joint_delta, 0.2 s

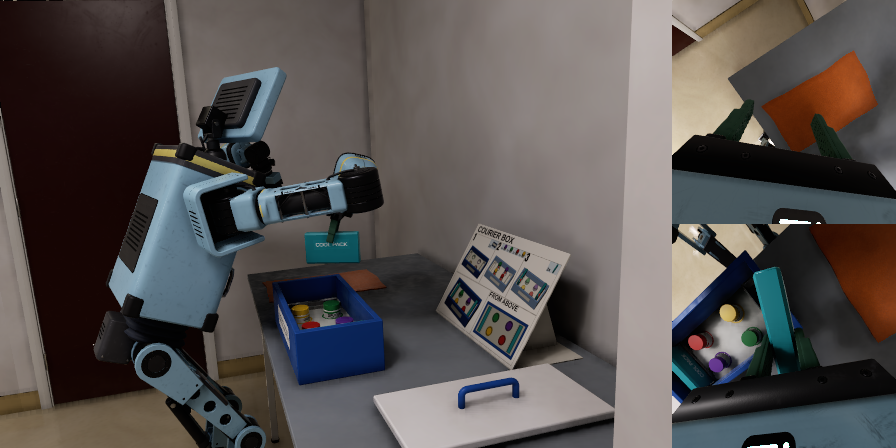R joints 126 47 -91 116 115 -87 -69, 394 -160 255, -22 19 -96, 66 75 0, 30. L joints 148 64 -102 133 93 -95 95, 411 299 311, 29 16 -94, 48 -88 0, 81. Torso joints 417. Base. Camera -360 -1501 591, 49 85 -19, 86 -51 -6

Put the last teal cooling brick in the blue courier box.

R488505503548499496452491 L498500498501498502500500 T501 B500500500
